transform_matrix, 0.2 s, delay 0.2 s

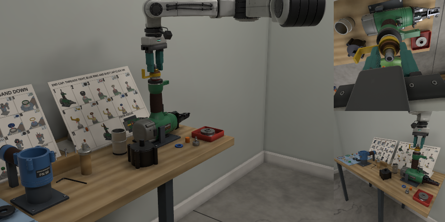R 905 90 295, 0 0 -100, 23 -97 0, 40. Camera -342 912 555, 79 -55 -28, -58 -81 -3
matrix: 0.974 0.228 -0.002 0.905 0.228 -0.974 0.001 0.090 -0.002 -0.001 -1.000 0.295; gripper: 0.040

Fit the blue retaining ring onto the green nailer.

matrix: 0.974 0.228 -0.002 0.901 0.228 -0.974 0.002 0.090 -0.001 -0.002 -1.000 0.326
